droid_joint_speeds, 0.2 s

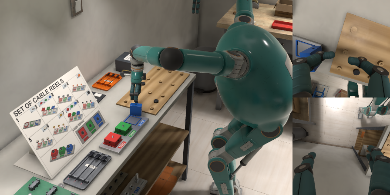R joints -61 99 115 97 110 -115 -75, 333 -510 274, 0 0 -100, 0 100 0, 126, tips 0 -75 146, 12 74 147, -12 74 147. L joints 131 77 -108 108 -77 74 -34, 502 255 61, 1 6 -100, 4 -100 -6, 45, tips 0 23 129, 12 -22 131, -12 -55 138. Torso joints 375. Base. Camera 58 1808 1058, 21 -82 -53, -97 -25 0

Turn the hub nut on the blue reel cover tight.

[0.00, -0.06, -0.02, 0.04, 0.02, 0.02, -0.03, 0.00, 0.000, 0.000, 0.000, 0.000, 0.000, 0.000, 0.000, 0.000, 0.000, 0.14, -0.61, 0.00, -0.08, 0.09, -0.10, 1.15, 0.83, 0.000, 0.000, 0.000, 0.000, 0.000, 0.000, 0.000, 0.022, -0.010, 0.004, 0.002, -0.001, -0.01]
